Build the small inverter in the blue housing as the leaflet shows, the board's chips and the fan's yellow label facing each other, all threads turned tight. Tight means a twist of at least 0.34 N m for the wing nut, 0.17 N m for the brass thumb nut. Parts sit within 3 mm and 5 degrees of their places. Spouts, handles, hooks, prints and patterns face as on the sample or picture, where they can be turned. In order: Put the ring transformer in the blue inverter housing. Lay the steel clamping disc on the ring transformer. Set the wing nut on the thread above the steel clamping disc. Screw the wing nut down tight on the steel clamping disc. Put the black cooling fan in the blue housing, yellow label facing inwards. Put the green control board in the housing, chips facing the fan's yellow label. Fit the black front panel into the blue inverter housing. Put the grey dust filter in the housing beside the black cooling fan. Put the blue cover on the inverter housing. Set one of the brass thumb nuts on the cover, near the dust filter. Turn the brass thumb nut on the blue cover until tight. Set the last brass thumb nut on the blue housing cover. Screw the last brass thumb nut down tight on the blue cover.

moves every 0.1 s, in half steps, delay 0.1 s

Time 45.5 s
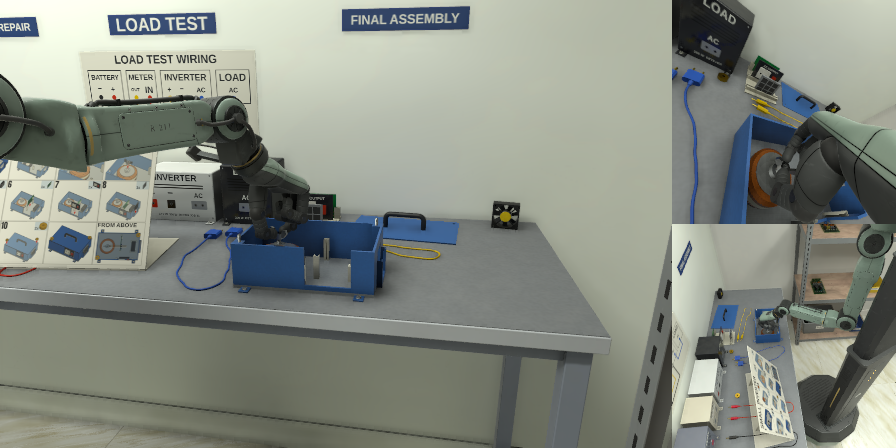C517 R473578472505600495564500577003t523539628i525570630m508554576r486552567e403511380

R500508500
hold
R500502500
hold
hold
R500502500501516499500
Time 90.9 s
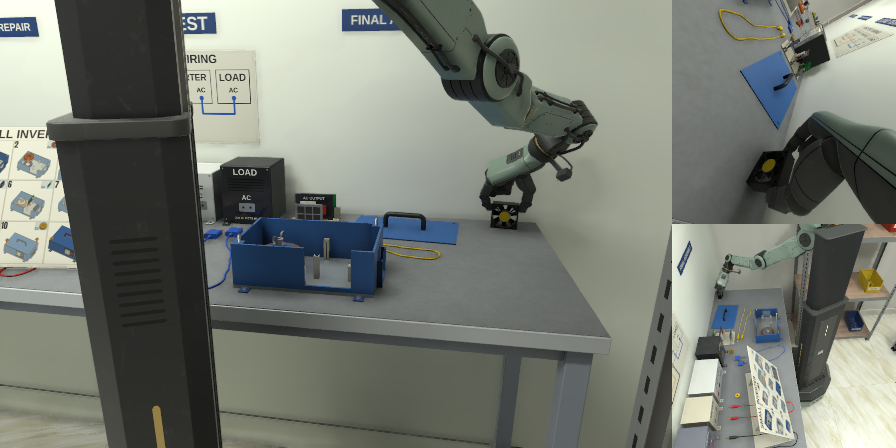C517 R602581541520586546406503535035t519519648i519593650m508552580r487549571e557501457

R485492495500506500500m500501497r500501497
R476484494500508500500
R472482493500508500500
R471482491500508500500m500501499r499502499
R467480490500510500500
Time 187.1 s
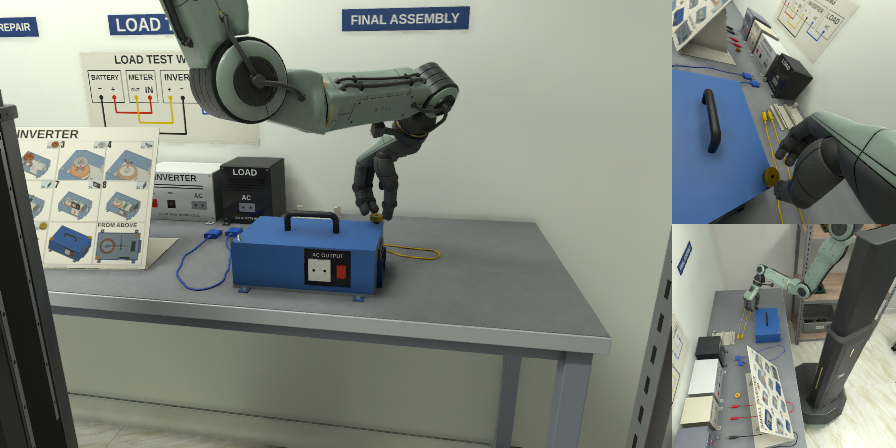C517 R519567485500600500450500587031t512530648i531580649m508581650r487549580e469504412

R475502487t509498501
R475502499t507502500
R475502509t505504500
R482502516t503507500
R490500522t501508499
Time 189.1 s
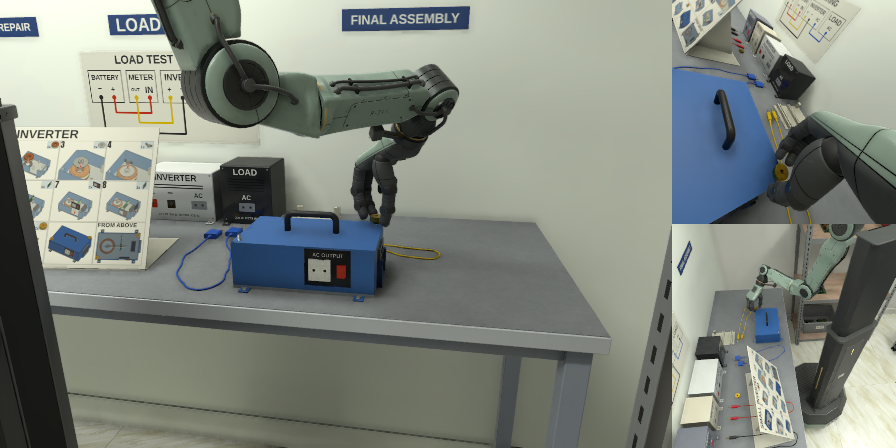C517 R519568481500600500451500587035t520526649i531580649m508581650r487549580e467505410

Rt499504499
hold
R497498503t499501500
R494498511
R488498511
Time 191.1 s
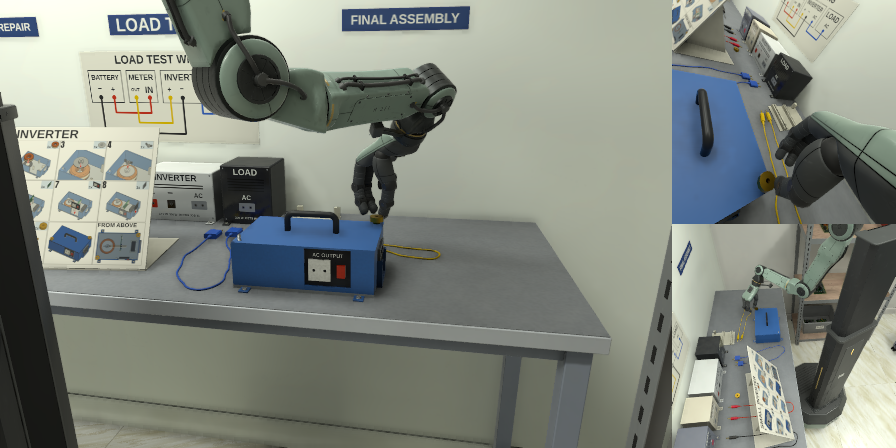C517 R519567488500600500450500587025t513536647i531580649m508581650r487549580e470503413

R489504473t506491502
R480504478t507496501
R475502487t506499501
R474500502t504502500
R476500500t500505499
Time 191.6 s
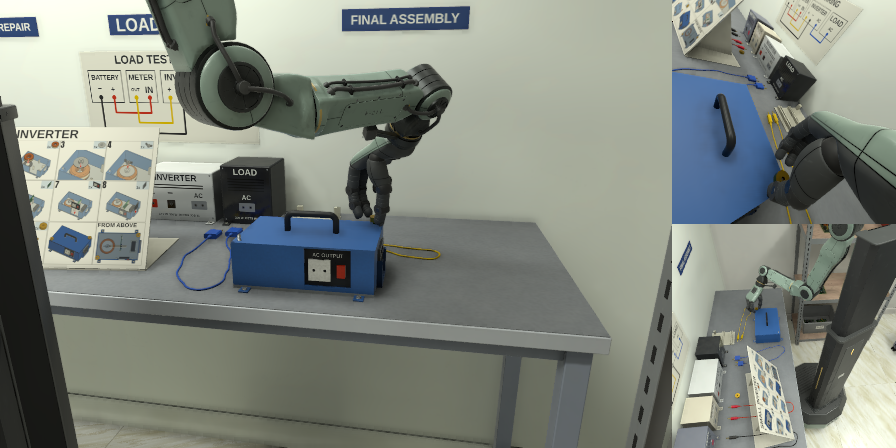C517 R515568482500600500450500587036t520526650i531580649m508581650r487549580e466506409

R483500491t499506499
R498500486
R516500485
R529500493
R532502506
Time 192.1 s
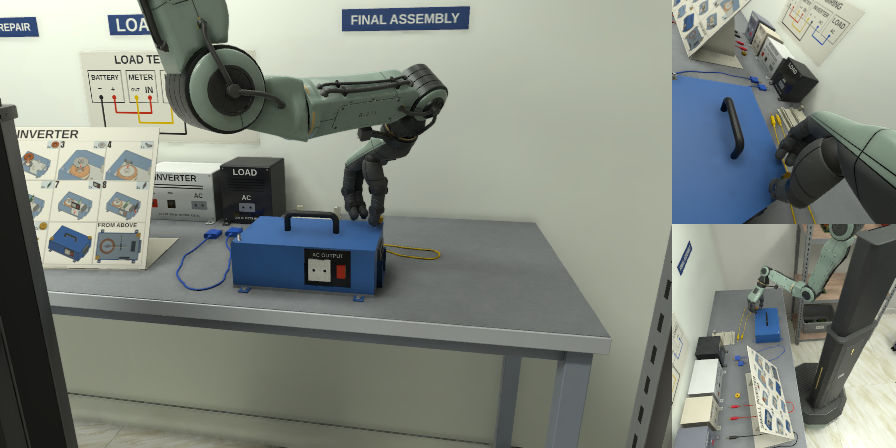C517 R515568480500600500451500587030t520531649i531580649m508581650r487549580e463506407

R523502511
hold
hold
R500498500t500501500m500499500
Rt500505500i500496500m500496500
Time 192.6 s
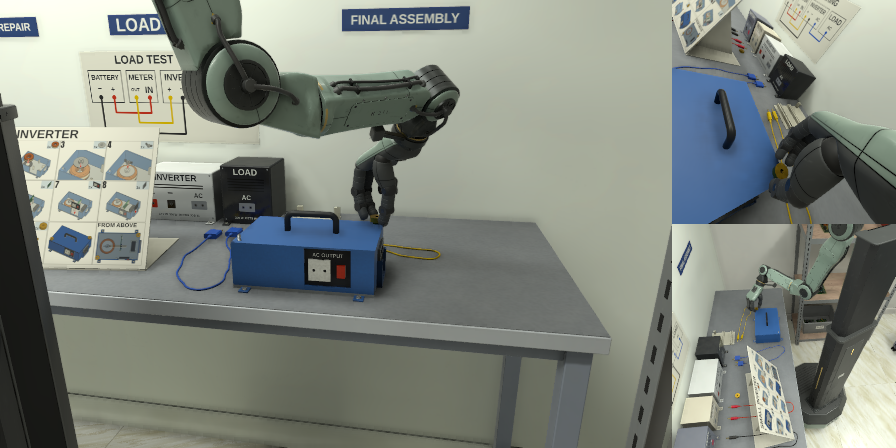C517 R519568481500600500450500587030t520531649i531580649m508581650r487549580e467505410

Rm500496500
R500500500t500505500m500495500
Rt499499500i499496500m500495500
Rm500495500
Ri500496500m500495500
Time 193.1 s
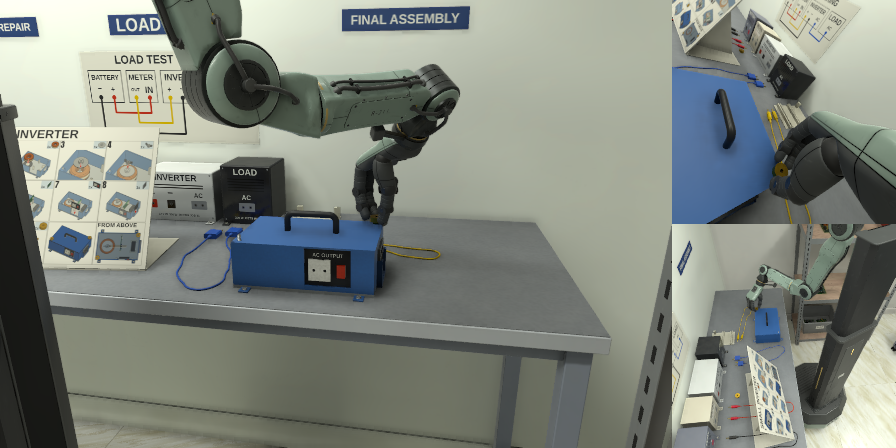C517 R519568481500600500451500587022t520534649i531575650m508574650r487549580e467505410

Ri500496501m500501500
hold
Ri500495500
Rt500506499i500497499m500497499
Rt501512497i499494497m500494498r500500497
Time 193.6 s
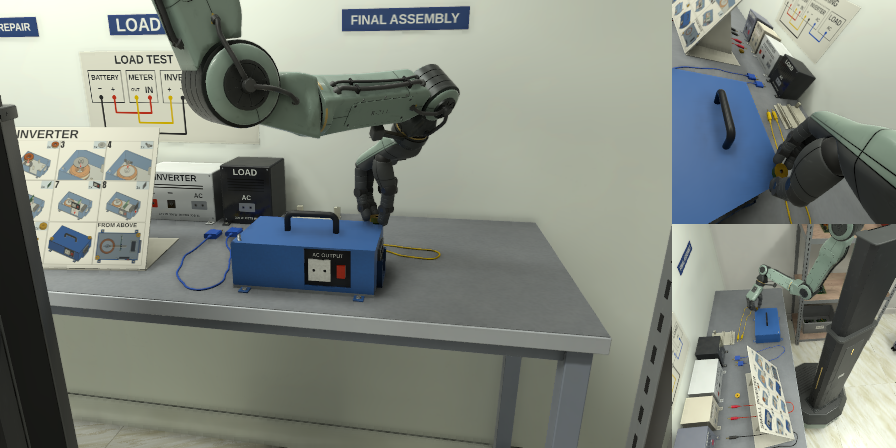C517 R519568481500600500451500587021t519533649i531570651m508575650r487549580e467505410

Rt501513497m500493498r500500496
Rt501515496i498493497m499493497
Rt501516495i498492497m499492497r500500497
Rt501517495i498491497r500500497
Rr500500497
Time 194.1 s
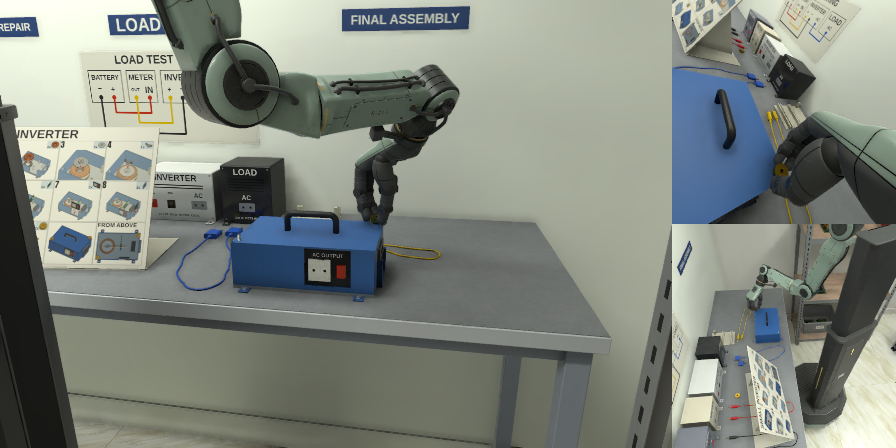C517 R519568481500600500451500587016t520536648i530570650m508573649r487549575e467505410

R501500501500502500500i499491497r500501497
R501500501500516500500r500501497
R501498501500534500500t501518495m500491497r500501497
R500500500499554499500t501521494i498490497m500490496r500501497
R500500500500568497500t501518495i498491497m500491496
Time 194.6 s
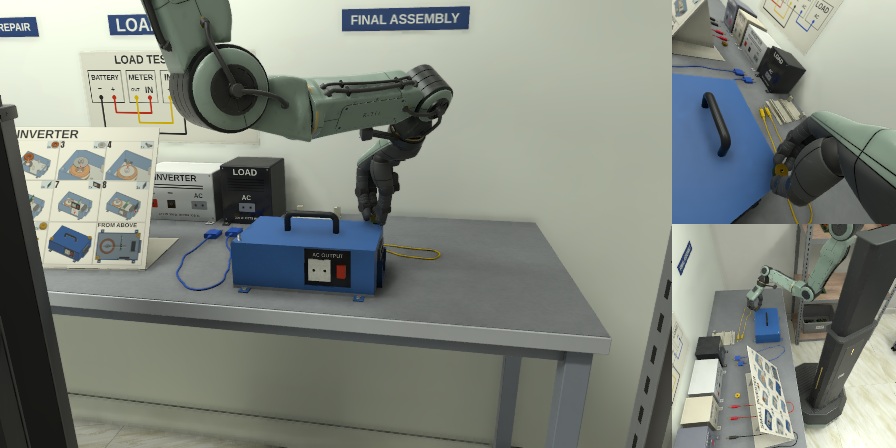C517 R519568481499600499468501595016t520536648i531570650m508573650r487550570e464506407

R501500499501570499500r500501498
R501500499501568499500t502521493i498490496m499489495r500501499
R501500499501564499500t502524492i497488495m499488494
R501500499500558500500
R501500499499554499500
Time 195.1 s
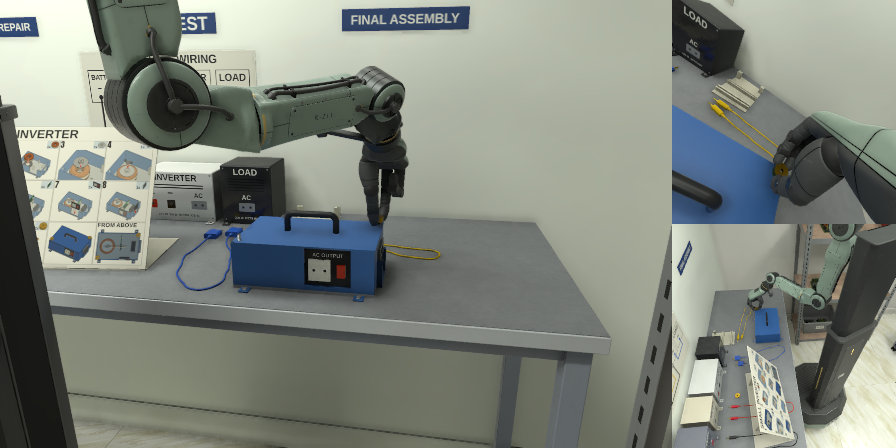C517 R519568482500600500531500595016t519536648i531570650m508573649r486551567e448510398

R501500499500552497500i498488496
R501498499501550499500
R501498499500550500500
R501500499500550500500
R500500497500550500500
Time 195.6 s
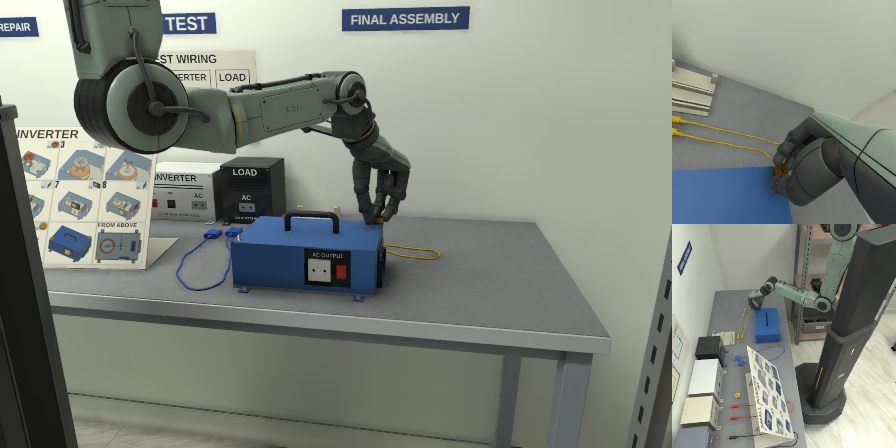C517 R519568482500600500573500568016t519536648i531569650m508573649r486551567e443510394

R500498497499550499500
R500500497499552499500
R500500497500554500500
R500498497499556501500
R500500497499562501500
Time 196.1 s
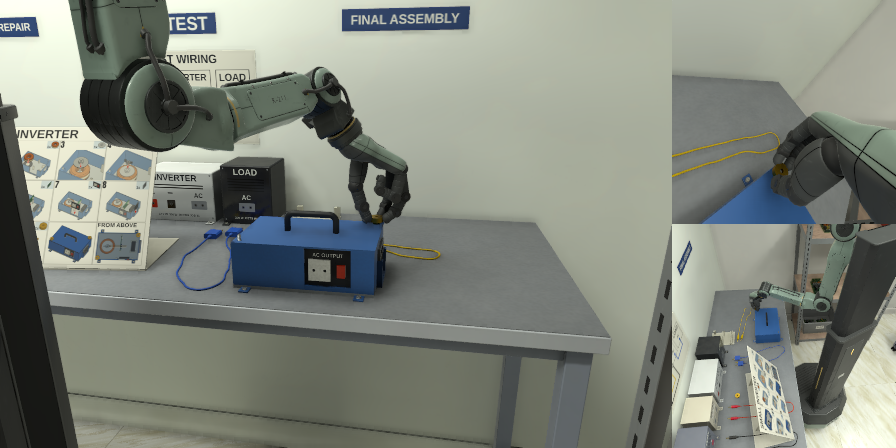C517 R519568482500600500597500524016t519537648i531570650m508573649r486551567e444510396

R500500497500568500500
R499498496500572500500
R499498496499574501500
R500500497499576501500
R499500496499576501500
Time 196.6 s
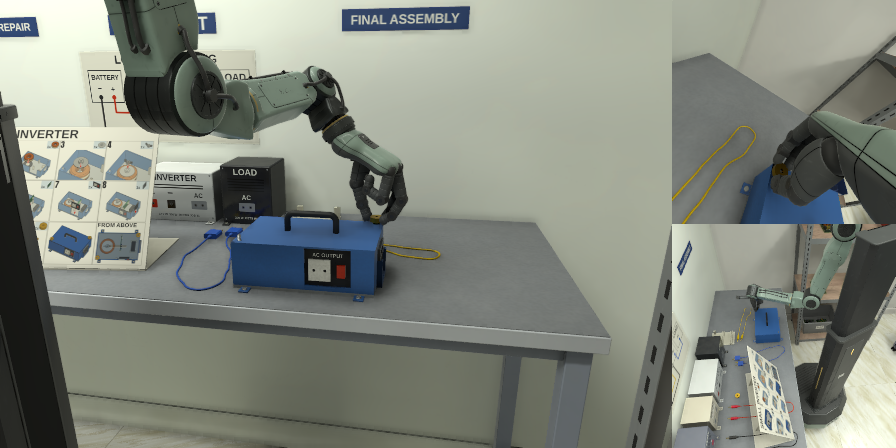C517 R519568481501600500591500458016t519536648i531569650m508573649r486551567e450508411

R497498497499564501500
R497498497499550501500
R497498497499534501500t505523493m499487495
R496498496500518503500
R496498496500508503500t507523492i498490496m499486494
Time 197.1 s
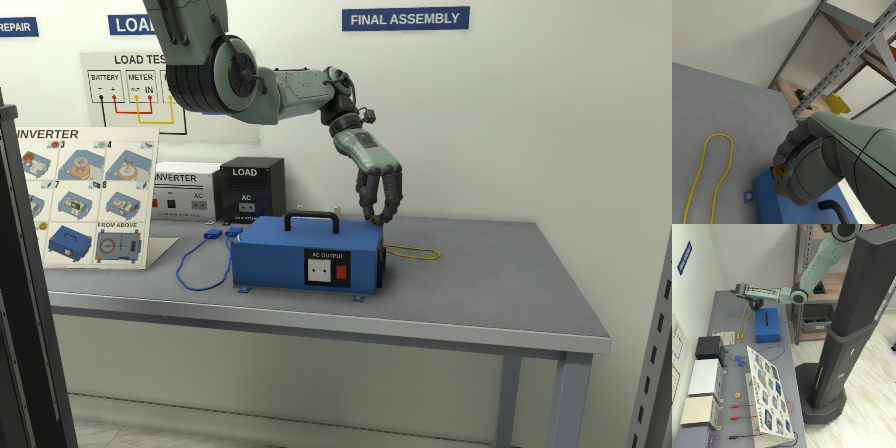C517 R520568481501600499560499420015t516537648i531568650m508574650r486551567e458502427

hold
hold
R497498497501510501500
R497498497501520501500t507524492i497490496
R497498497500532500500
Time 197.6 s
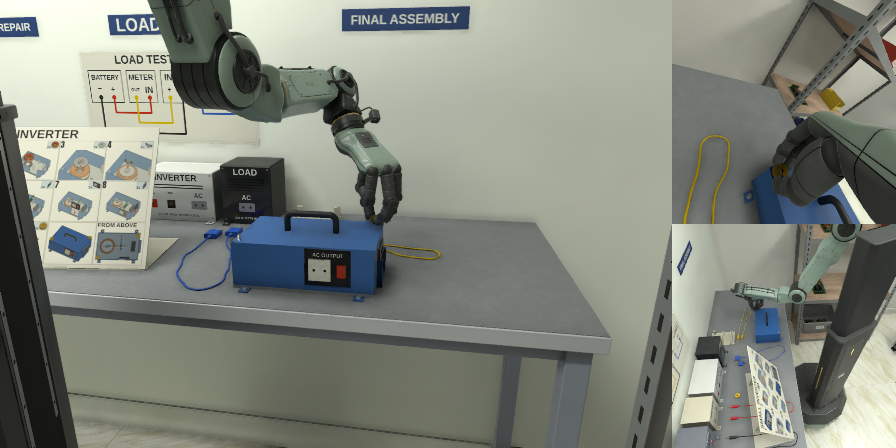C517 R519568481500600500554499416015t517537648i532568650m508573650r486551567e459501428

R497498497500540500500
R497498497501536501500t508524492
R496498496501528501500
R496498496501518501500
R497498497500510503500t510524492
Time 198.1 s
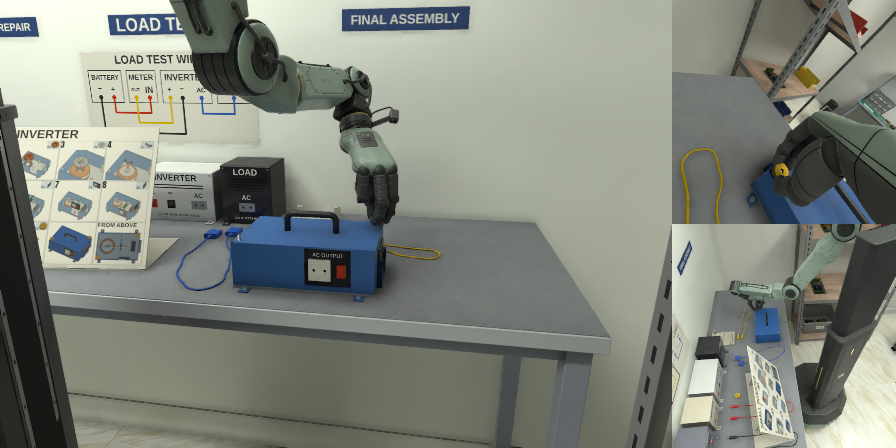C517 R519568481501600499527499404014t516537648i532568649m509573650r486551567e464497435

hold
hold
R499498499500500500500
hold
Rt511524492
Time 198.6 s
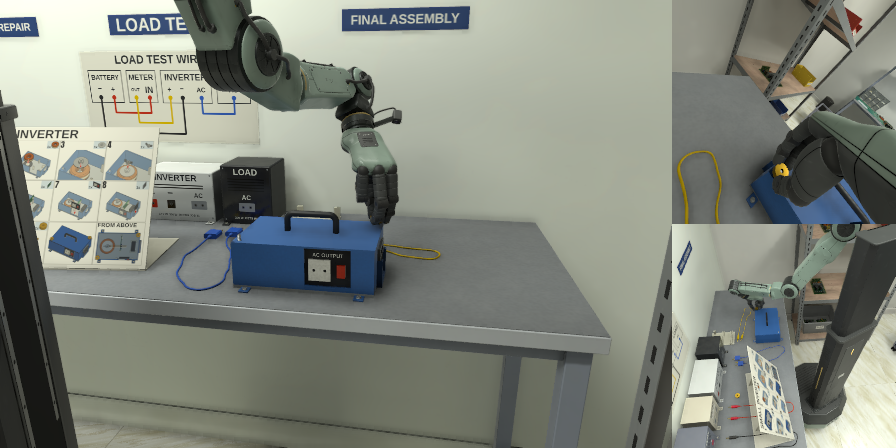C517 R520568481501600498524498403014t517537648i532568649m509573650r486551567e466496437

hold
R499498499500500500500
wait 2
Rt512524492m499486493
Rt512523493m499487494
Rt506511497i498495498m499493497
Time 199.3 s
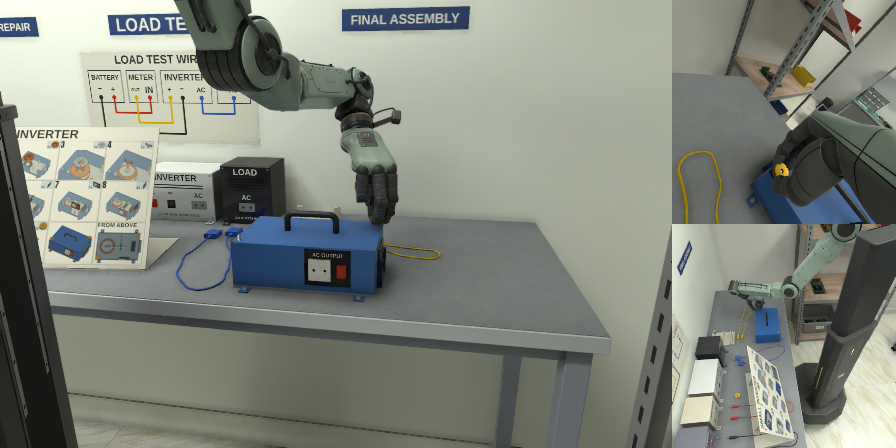C517 R519568481501600498524498403015t517537648i532568649m509573649r486551567e466496437

Rt499500500i499500500m500500501
Ri500501500m500501500
Rt501500500
Rt501500499i500501499m500501499
R500500500t501499500i500501500m500502500
Rt501496500i500506500m500505500r500499501
Rt502495500i500512500m500506500r500498506
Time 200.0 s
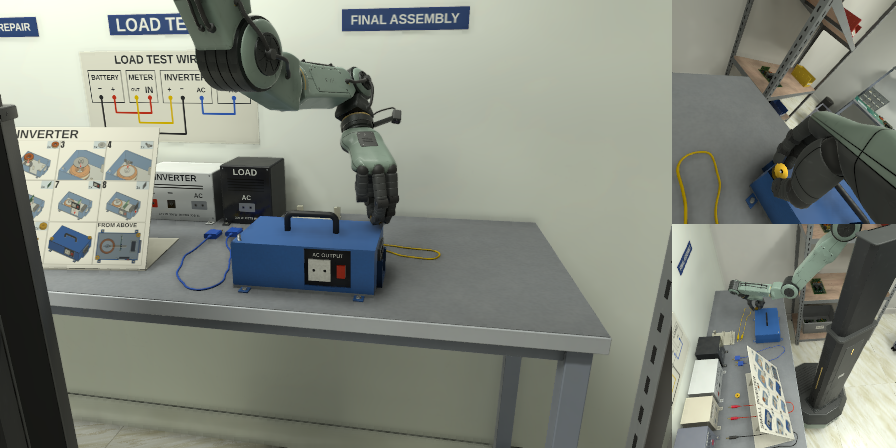C517 R519568481501600498524498403021t516533648i532571650m508576650r486551567e466496437

Rt502497500i499510500m500504500r500497508
Rt502500500i499505500r500498508
R500498500t501502500i499500500r500500506
R499494499501498501500r500500504
R497488497503490503500
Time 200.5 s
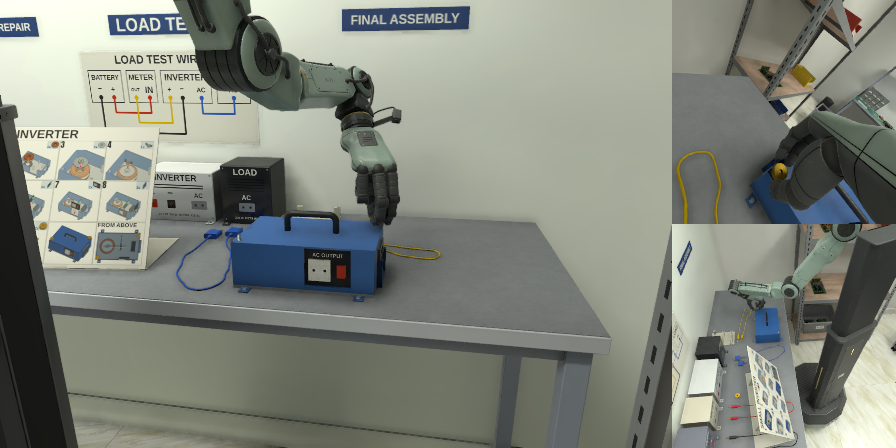C517 R519567481501600498524498403031t519531648i531581649m508580650r487548578e466496437

R499484499503482500500
R500486500501474499500
R499490501500466500500
R499492501500462500500
R499494499499462499500
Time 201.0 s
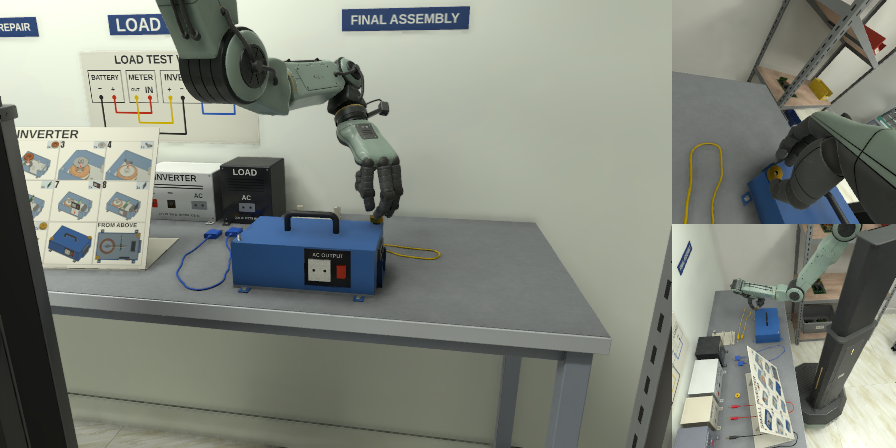C517 R519564481500600500547500412030t519531648i531581649m508580650r487548579e461500431

R500494497499466499500
R500494500500472500500
R500496500500480500500
R500500500500490500500
R500500500500496500500
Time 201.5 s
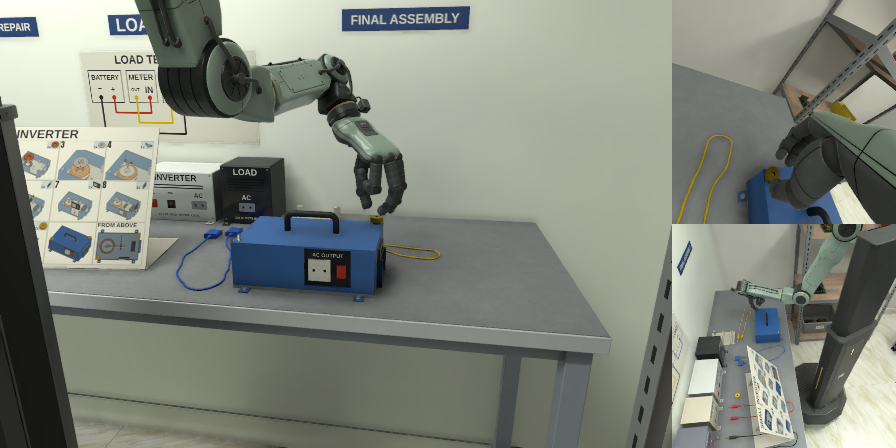C517 R519563481500600499568499427030t519531648i531581649m508580650r487548579e456504424

hold
hold
R500500500
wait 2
R500500500500480500500
R500500500500456500500
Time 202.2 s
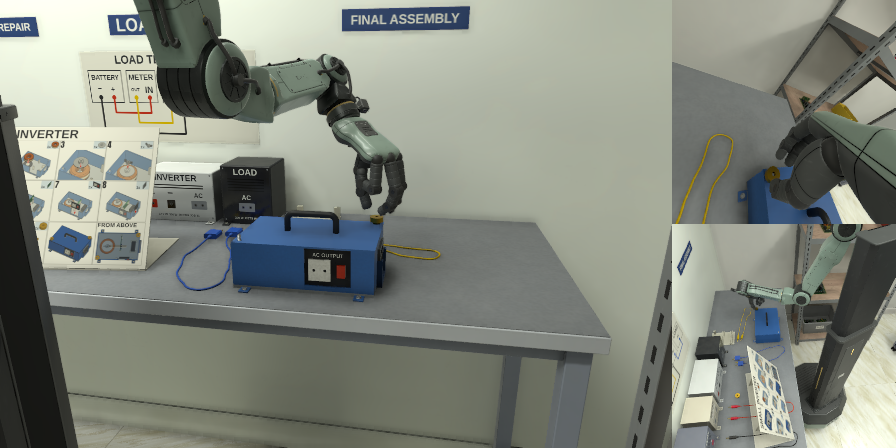C517 R519563481500600499571499429030t519531648i531581649m508580650r487548579e456504423

R499500499500438500500
R500500500503424500500
R501500499503422500500
R501500499501426499500
R500500500500430500500
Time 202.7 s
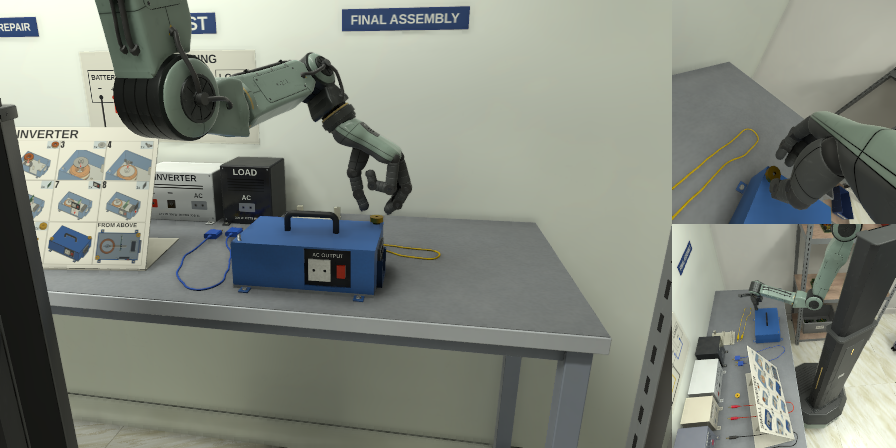C517 R519563481500600499599500487030t519531648i531581649m508580650r487548579e449509407

R499500501500434500500
R500500500501440499500
R500500500503442500500
R500498500503444500500
R499500499501448499500
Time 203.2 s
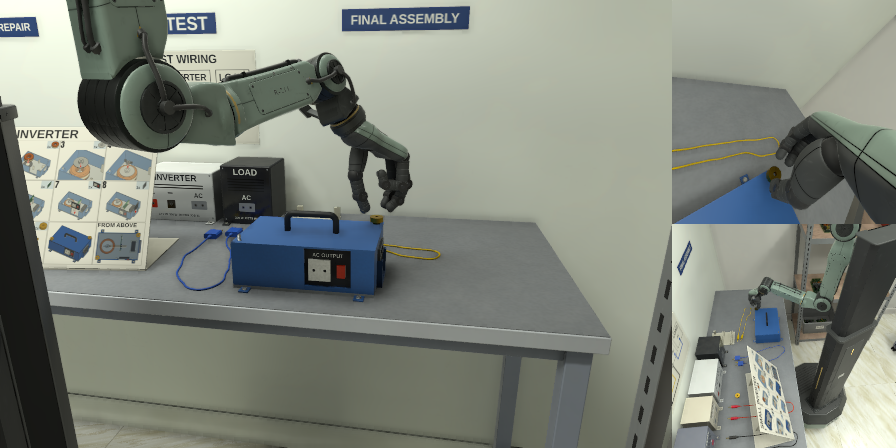C517 R519563481500600499589501546030t519531648i531581649m508580650r487548579e443510396

R500500500500450500500
R500500500501450501500
R500500500501448501500
R500500500500450500500
R503500500500464500500
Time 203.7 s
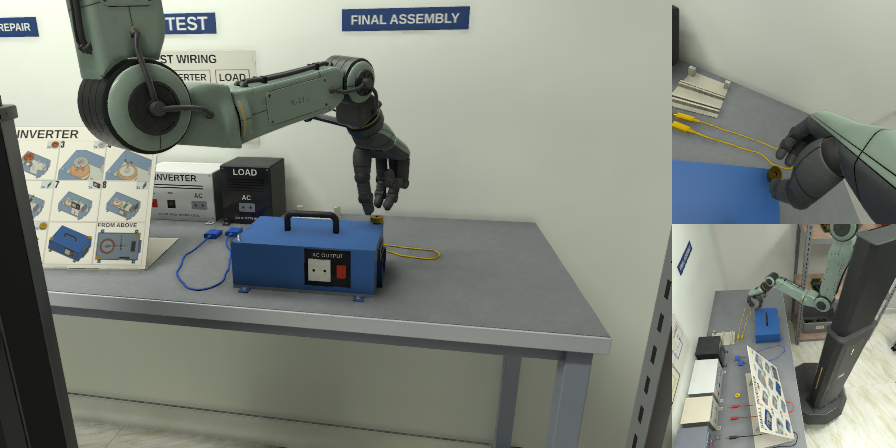C517 R519563481500600500556500583030t519531648i531581649m508580650r487548579e443510394

R500500500500480500500
R499500499500492500500
hold
R500500500
hold
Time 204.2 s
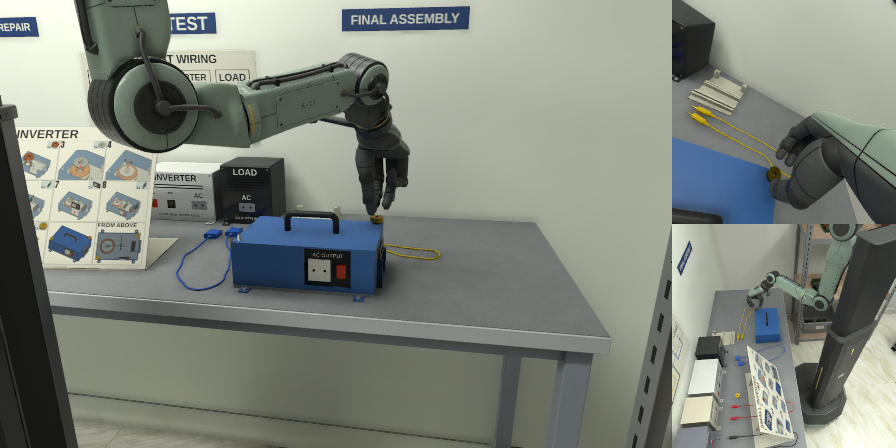C517 R519562481501600500544500590030t519531648i531581649m508580650r487548579e445510396

hold
R500506500
R500510500
R500516500
R500520500
R500518500
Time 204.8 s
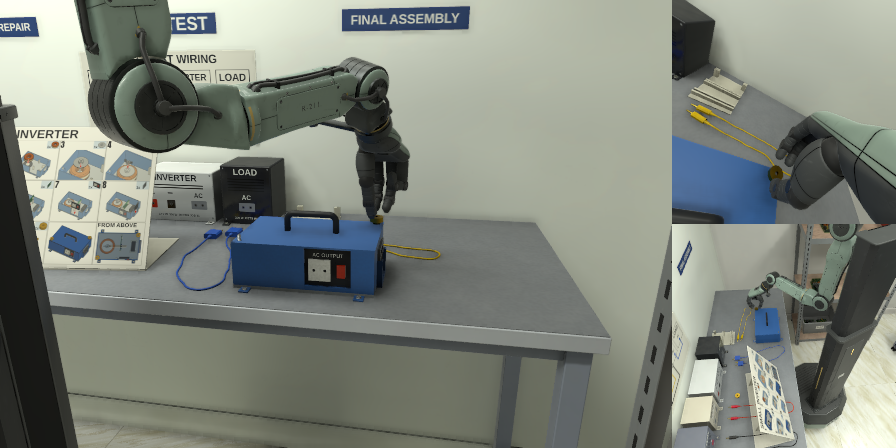C517 R519565481500600500544500590030t519531648i531581649m508580650r487548579e445510396

R500514500
hold
hold
Rm500498500
Rt500503500i500497500m500495500
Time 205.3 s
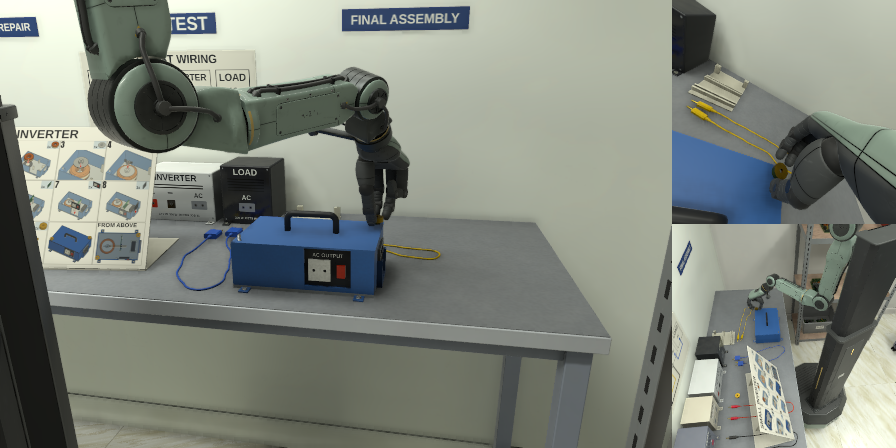C517 R519568481500600500544500590030t519531648i531581649m508580650r487548579e445510396

hold
Rt500503500i500497500m500495500
Rt500503500i500497500m500495500
Ri500497501m500495500
Rt500498501i500497501m499500500
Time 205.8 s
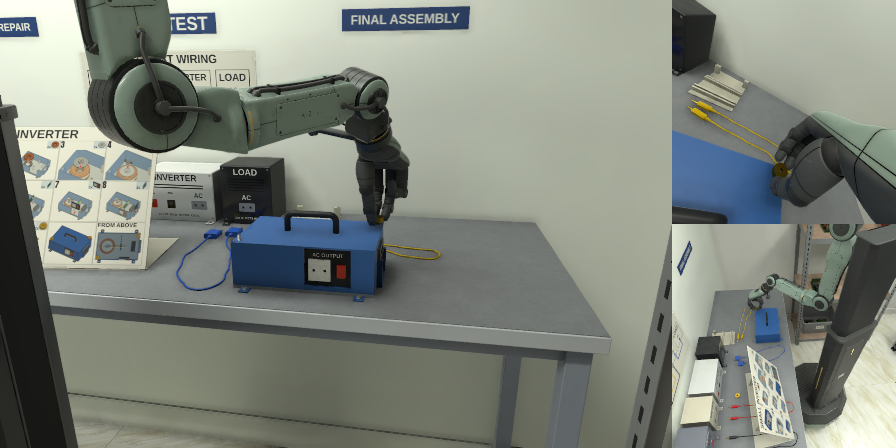C517 R519568481500600500544500590021t519535648i531576650m509574650r487548579e445510396

Ri500495500m500501499
Ri500494499
Ri500494500
Rt501508498i499497499m500497499
Rt502517495i498493497m499493497r500501497
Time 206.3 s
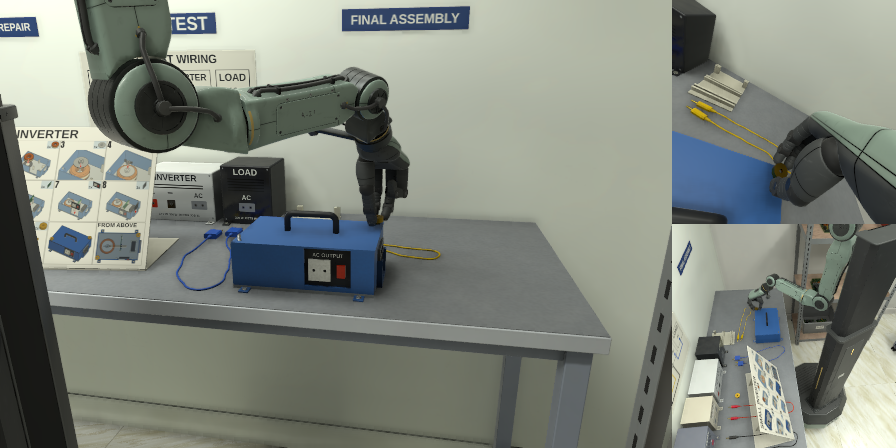C517 R519568482500600500544500590021t519533649i531571651m509575650r487548579e445510396

Rt502525492i498489495m499489495r500500496
Rt502518495i499491497m499492497
Rt502516496r500500497
Rr500500497
Rr500500497
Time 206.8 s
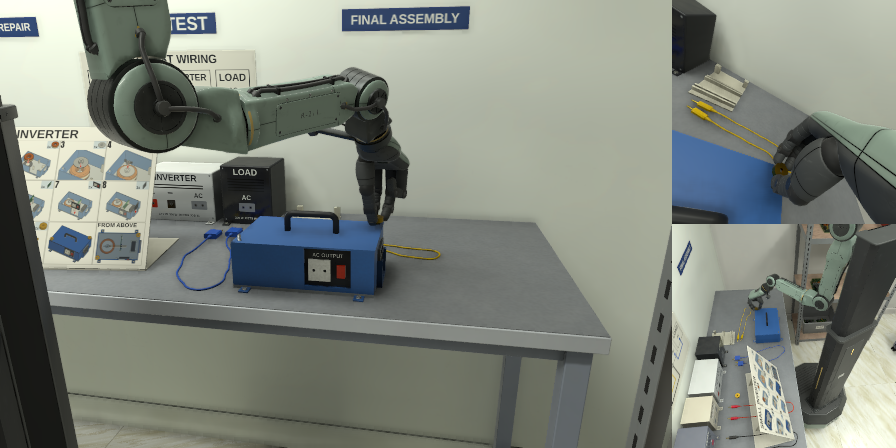C517 R519568481500600500544500590016t519537648i531571650m508573649r487549574e445510396

Rr500501497
Rr500501497
R500500500500502500500
R501500501500516500500t501516495r500501497
R501500501500532500500
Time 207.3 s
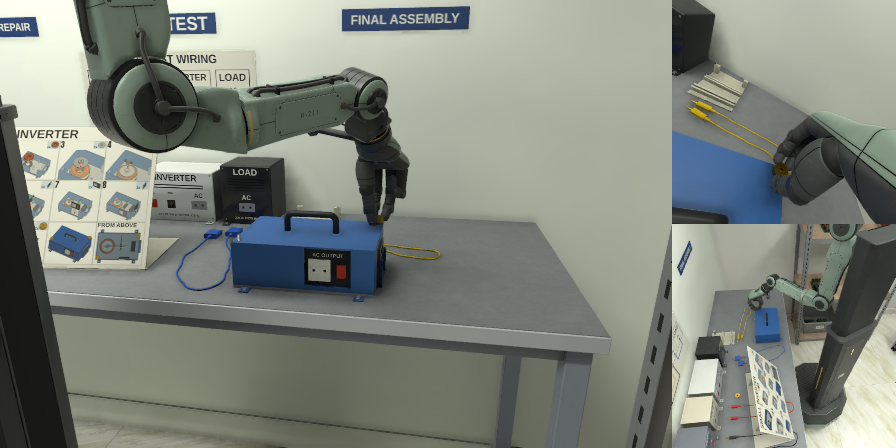C517 R519568481500600500547500589016t519537648i531571650m507572649r487549570e445510396

R501500499500542500500
R501498499500548500500t504516495r500502499
R503500500500550500500t505517495m500492497
R504500499500550497500t508519495i497491497m500490496
R503498497499550499500t510522493i497491496m500489495
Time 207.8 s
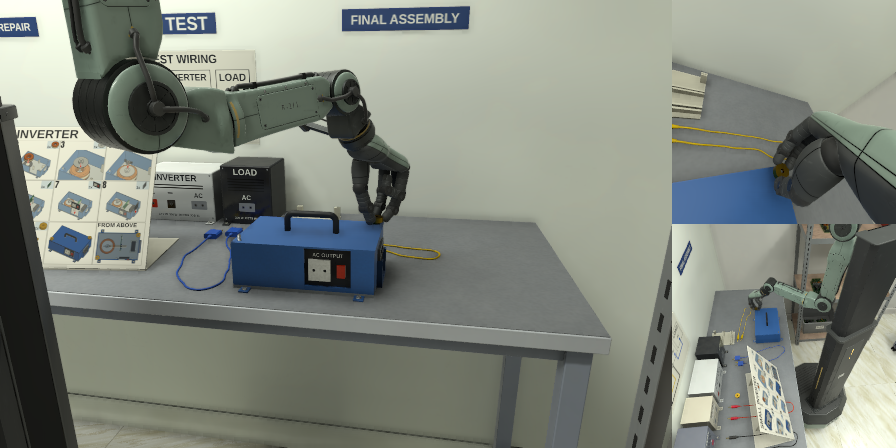C517 R519568482500600500579500561015t513537648i531569649m508573649r487552567e442510394

R503500497500552500500t511524493i497490496m499488495
R504500496500556500500
R503500494500560500500t513524493
R502500496497558500500
R502500496497550500500t515524492
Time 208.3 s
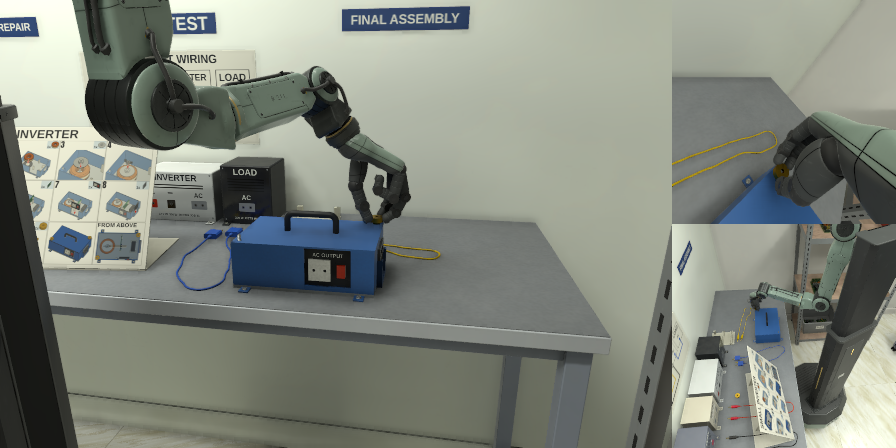C517 R519568482500600501599500515015t512537648i531570649m508574649r487552567e444510398

R502500493499538501500
R502500493499524501500t517525492m499487494
R500500494499514501500
hold
hold
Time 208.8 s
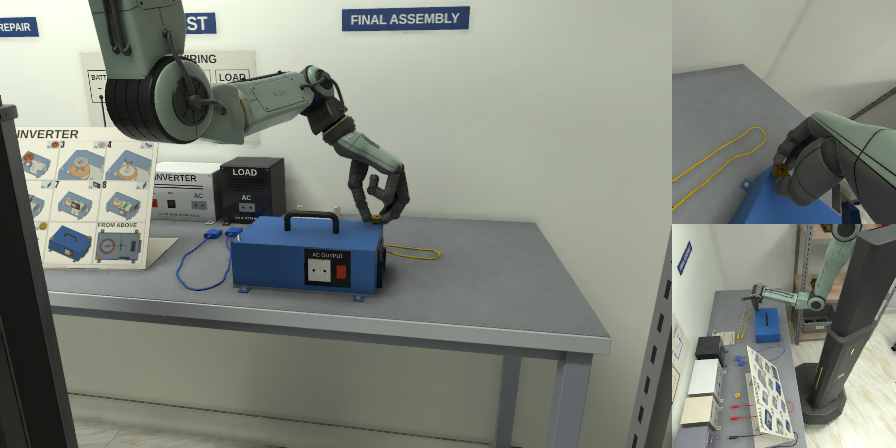C517 R519568482500600500599500490015t513537648i531570649m508574649r487552567e447509404

R502500496500512500500t518525492i497489496
R502500496500522500500
R500500497499534501500
R502500496497542500500
R500500494497538500500
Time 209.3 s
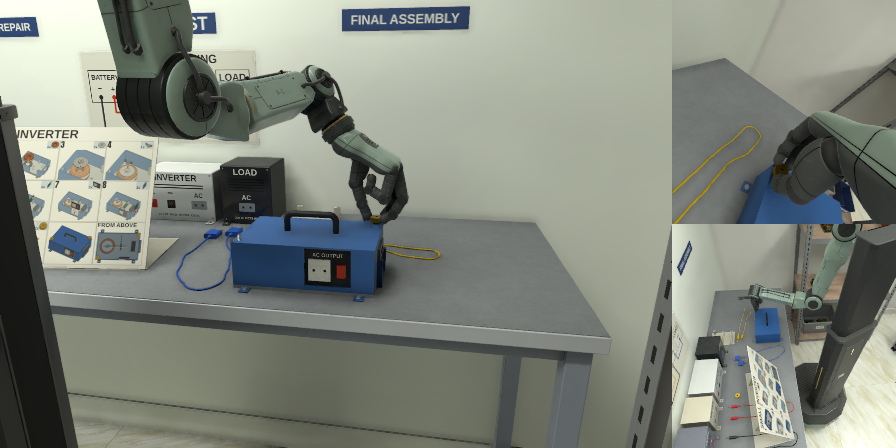C517 R519568482501600501596500471015t518537648i530569649m507573649r487552567e449509408

R499500493499530501500
R499500493499520501500
R499502493499512501500
hold
hold
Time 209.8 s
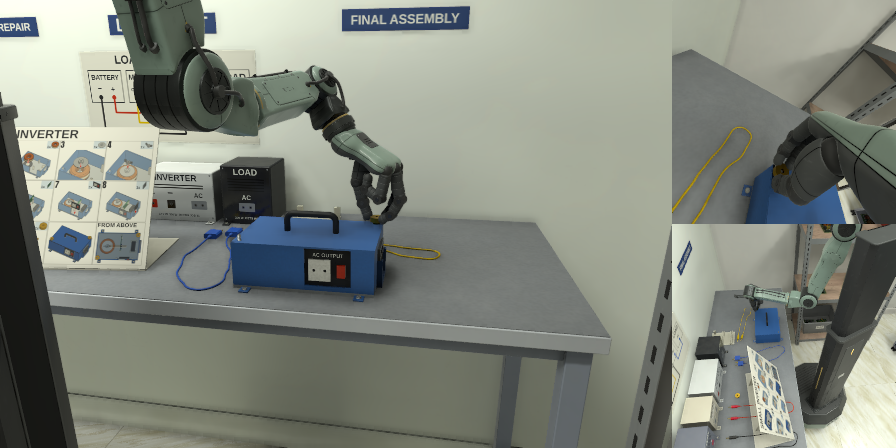C517 R519568482501600500589499454015t518537648i530569649m507574649r487552567e452507415

R499500499500500500500
hold
R500500497t513524492m500486494
hold
R500500500500500500500
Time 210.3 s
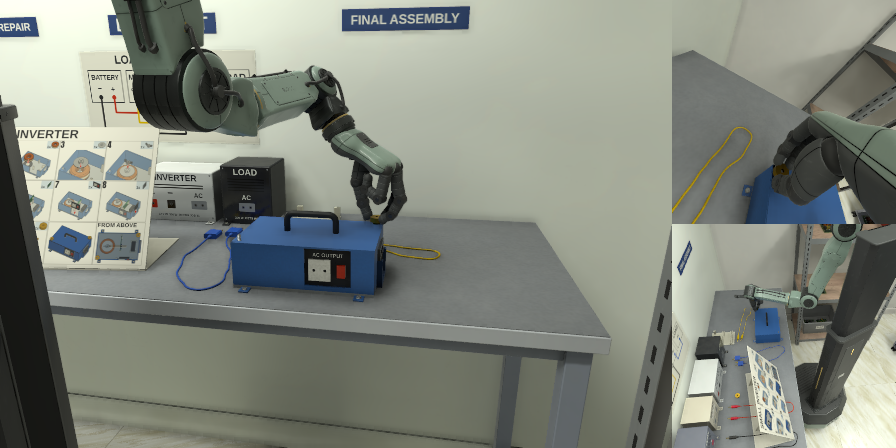C517 R519568482501600501589499455015t518538648i530569649m508574649r487552567e451507414

hold
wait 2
Rt513523493i498491497
Rt506511497i499496498m500493497
Rt500499500i500500499m500499500
Ri500501500m500501500
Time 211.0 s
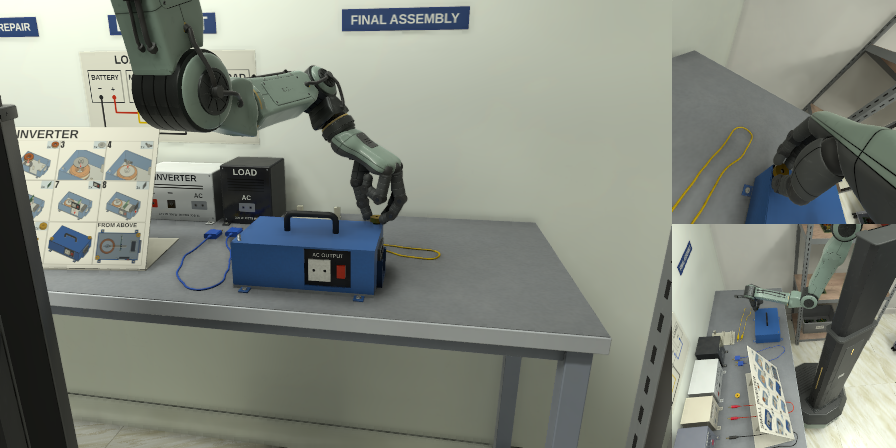C517 R519568482501600501590499456016t517537648i531569649m508575650r487552567e451507414

Rt501499500
Ri500501501m500501500
Rt501499500i499502500m500501500
Rt501495500i499507500m500505500r500499501
Rt502495500i500511500m500506500r500498506
Rt502497500i500511500m500505500r500497508
Rt501500500i500504500m500501500r500497508
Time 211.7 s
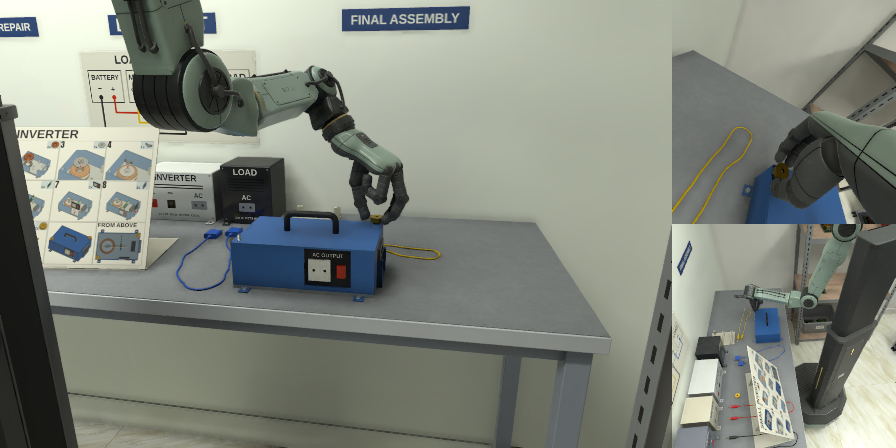C517 R519568482501600501589499455028t518531648i530577649m508580650r487551569e451507414

R500496497500502500500m500499500r500499506
R500492494499504501500
R501484489497502503500r500500502
R504472483499496501500t500499500i501501500m500501500
R509468465500488500500r500500501
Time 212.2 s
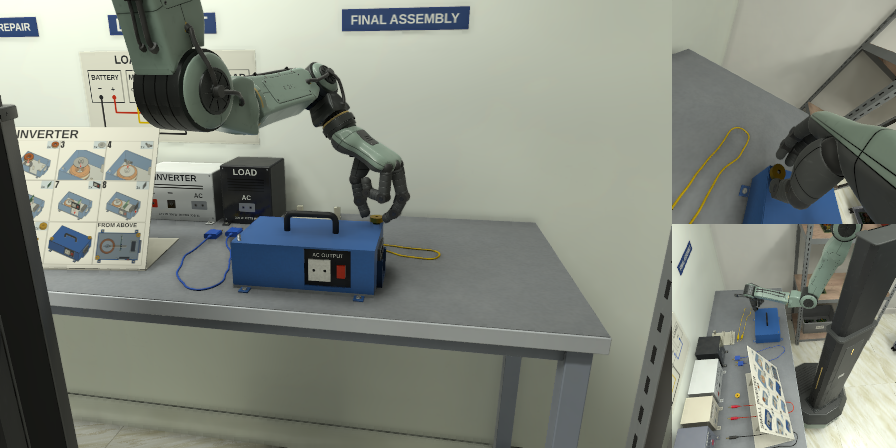C517 R519566481500600500589500454031t519531648i530581649m508581650r487548579e452507414

R516472440500482500500
R523480418500474500500
R526492404500468500500
R528498399500466500500
R528500402499468499500
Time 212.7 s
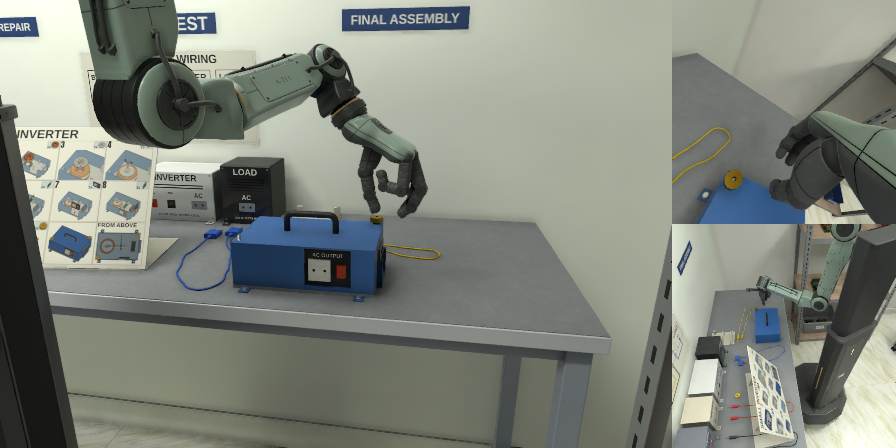C517 R524559463499600500596500473033t519530648i531582650m508582650r487548580e444510397

R525500408500470497500
R523500415500472497500
R523500420499474499500
R521500425499474499500
R519500429499476499500
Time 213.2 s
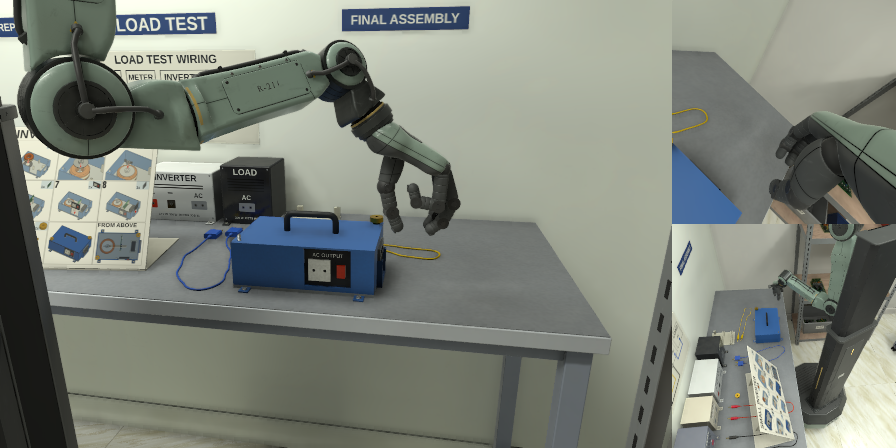C517 R531559437500600500600500502033t519530648i531582650m508582650r487548580e430510385

R519500432499476499500
R519500437499478499500
R516500446499482499500
R510500464500488500500
R504500483
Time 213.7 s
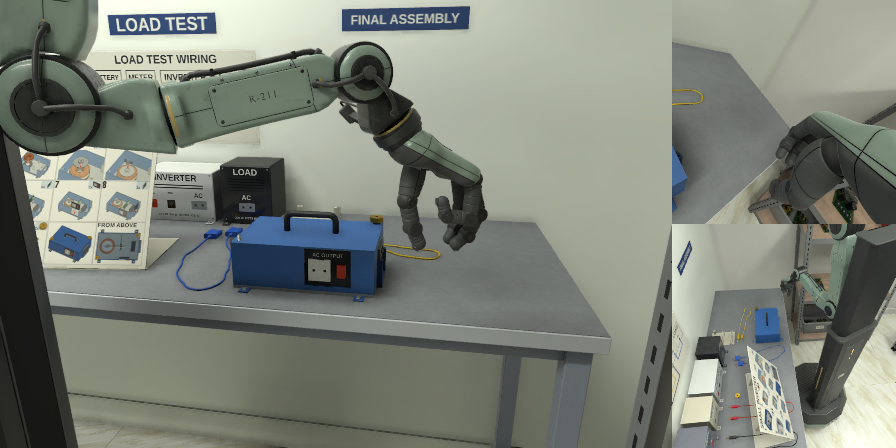C517 R536559419500600500597499524033t519530648i531582650m508582650r487548580e425509387

R500502494
R500500500497500500500
R500500500
hold
hold
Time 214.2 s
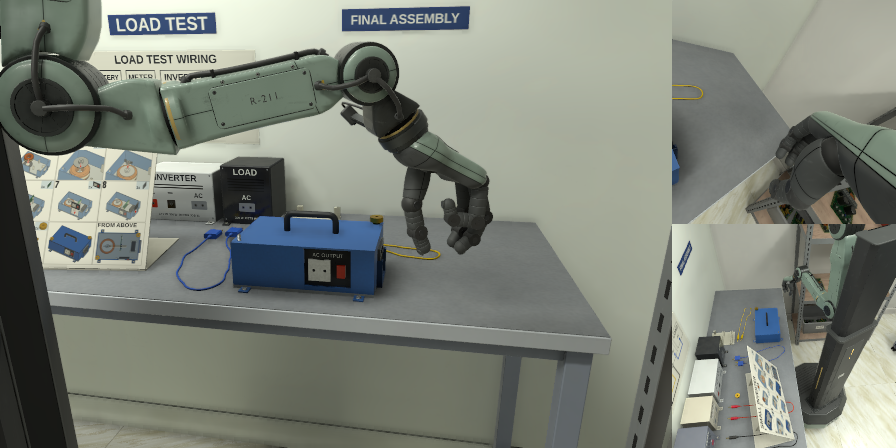C517 R537559417500600499597500526033t519530648i531582650m508582650r487548580e425509388

B498500495
B493500486
B487500474
B482501464
B478501456
